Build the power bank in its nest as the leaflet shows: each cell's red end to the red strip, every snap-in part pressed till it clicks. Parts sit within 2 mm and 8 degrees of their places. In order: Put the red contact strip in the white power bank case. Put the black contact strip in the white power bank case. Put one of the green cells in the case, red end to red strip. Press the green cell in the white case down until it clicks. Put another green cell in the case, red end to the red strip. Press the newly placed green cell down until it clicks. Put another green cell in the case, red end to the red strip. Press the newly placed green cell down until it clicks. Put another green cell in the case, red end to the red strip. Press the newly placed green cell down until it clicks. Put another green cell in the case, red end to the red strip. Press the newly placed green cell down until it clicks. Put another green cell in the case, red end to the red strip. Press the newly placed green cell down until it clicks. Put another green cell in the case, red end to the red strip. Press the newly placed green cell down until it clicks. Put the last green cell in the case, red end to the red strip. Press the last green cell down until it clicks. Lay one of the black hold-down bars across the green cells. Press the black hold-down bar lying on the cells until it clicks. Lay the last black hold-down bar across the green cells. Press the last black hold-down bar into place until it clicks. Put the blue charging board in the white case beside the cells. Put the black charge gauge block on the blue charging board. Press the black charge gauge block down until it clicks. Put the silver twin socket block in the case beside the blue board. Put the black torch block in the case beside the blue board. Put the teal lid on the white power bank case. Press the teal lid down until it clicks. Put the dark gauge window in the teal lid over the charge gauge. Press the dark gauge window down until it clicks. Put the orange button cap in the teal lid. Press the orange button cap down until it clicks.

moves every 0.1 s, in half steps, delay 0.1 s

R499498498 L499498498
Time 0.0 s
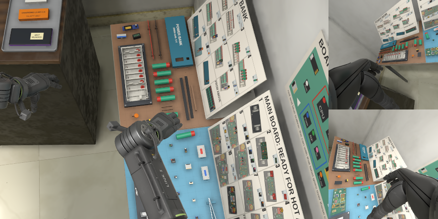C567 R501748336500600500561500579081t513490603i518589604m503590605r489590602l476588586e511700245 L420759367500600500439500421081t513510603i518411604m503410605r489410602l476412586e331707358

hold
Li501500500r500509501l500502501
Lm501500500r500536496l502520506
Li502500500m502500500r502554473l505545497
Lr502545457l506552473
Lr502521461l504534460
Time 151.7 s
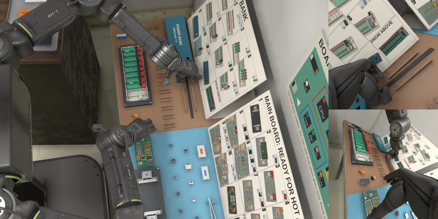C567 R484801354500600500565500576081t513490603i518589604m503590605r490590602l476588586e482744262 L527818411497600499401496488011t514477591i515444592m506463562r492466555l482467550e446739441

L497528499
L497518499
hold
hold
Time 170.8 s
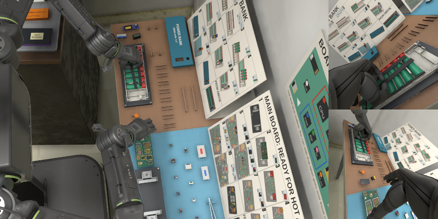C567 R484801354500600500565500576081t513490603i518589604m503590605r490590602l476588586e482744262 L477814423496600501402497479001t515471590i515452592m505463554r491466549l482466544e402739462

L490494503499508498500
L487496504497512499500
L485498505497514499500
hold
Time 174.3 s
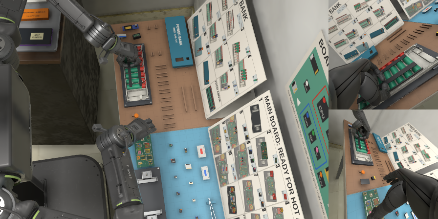C567 R484801354500600500565500576081t513490603i518589604m503590605r490590602l476588586e482744262 L475814424497599488402495483001t514471591i515453591m505463554r491465548l482465544e395738463

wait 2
L499498498
L499496498502498499500
L498496496502494499500t501495498i501504499
L498496496502490499500
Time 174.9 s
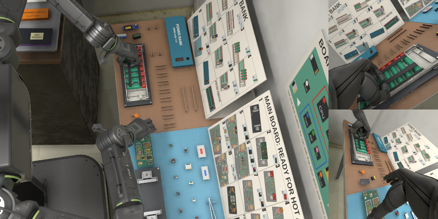C567 R484801354500600500565500576081t513490603i518589604m503590605r490590602l476588586e482744262 L475814424497599488402495483001t514471591i516453591m505463554r491465548l482465544e395738463

L498496496500492500500
hold
hold
hold
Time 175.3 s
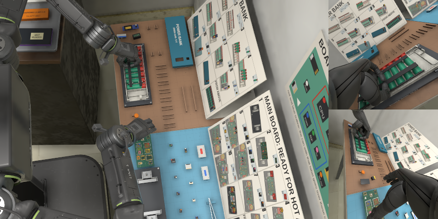C567 R484801354500600500565500576081t513490603i518589604m503590605r490590602l476588586e482744262 L475814424497599488402495479001t515471591i516453592m505463554r491465548l482465544e395738462

L497498499502498499500
L497500499503494501500
hold
hold
hold
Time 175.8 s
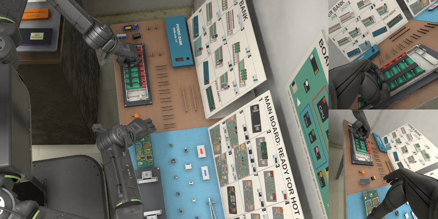C567 R484801354500600500565500576081t513490603i518589604m503590605r490590602l476588586e482744262 L475814425497599489403495477001t515471591i516453592m505463554r491465548l482465544e395738462

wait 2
L499498498500502500500
hold
L499500498
hold
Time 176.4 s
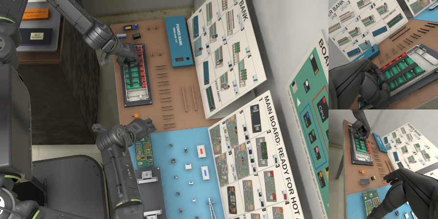C567 R484801354500600500565500576081t513490603i518589604m503590605r490590602l476588586e482744262 L475814424497599489403495477001t515471591i516453592m505463554r491465548l482465544e396738462

hold
hold
L496498497
L496498497500502500500
hold
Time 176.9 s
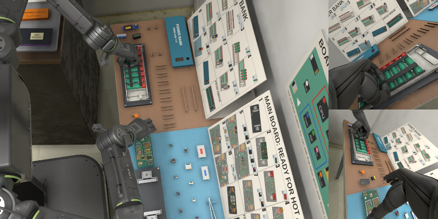C567 R484801354500600500565500576081t513490603i518589604m503590605r490590602l476588586e482744262 L475814424497599489403495477001t515471591i516453592m505463554r491465548l482465544e395738462

Li500502499
Lt500499499i500501499
Lt500501500i500499500
Lt500502500
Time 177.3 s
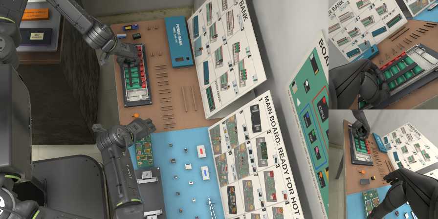C567 R484801354500600500565500576081t513490603i518589604m503590605r490590602l476588586e482744262 L474814424497599489403495478001t515471591i516453592m505463554r491465548l482465544e395738462

Lt500503500i500498500
Lt500505500i499494500m500500502r500500502l500500501
Lt500503500i499494500m500500505r500501504
Lt500501500m500501506r500501503l501502503
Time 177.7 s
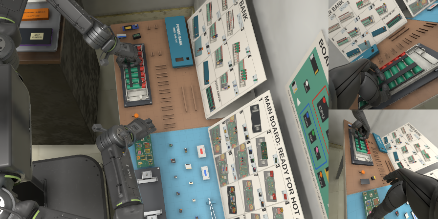C567 R484801354500600500565500576081t513490603i518589604m503590605r490590602l476588586e482744262 L474814424497599489403495478007t514475591i516449592m505463555r491465549l482465544e395738462

Lm500500505l500501503
Lm500500503r500500502
Lm500500502l501501503
Ll501501503
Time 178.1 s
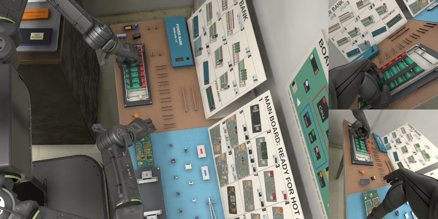C567 R484801354500600500565500576081t513490603i518589604m503590605r490590602l476588586e482744262 L474814424497599489403495478008t514475591i515446592m505463561r492466552l481466547e395738462

Lr500500502
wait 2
L499494498r500500501
L498490496502500499500
L497490495513500496500
